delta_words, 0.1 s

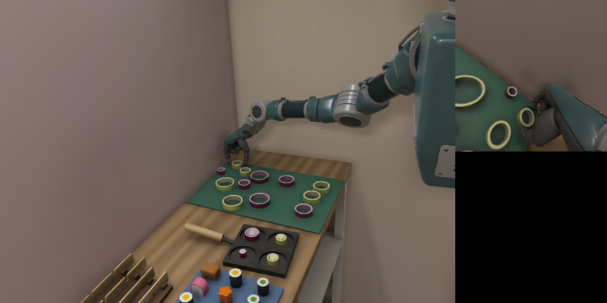R -23 626 1215, -1 100 1, -89 -2 46, 28, tips 15 17 124, 15 76 125, 6 44 74, -10 40 66, -21 39 60. Base. Camera 660, -4 43 90, 100 9 0

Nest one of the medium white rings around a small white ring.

R down 6 tipaway 0 close 8t501506500i500495500m500500500r500500500l500500500 B500500500
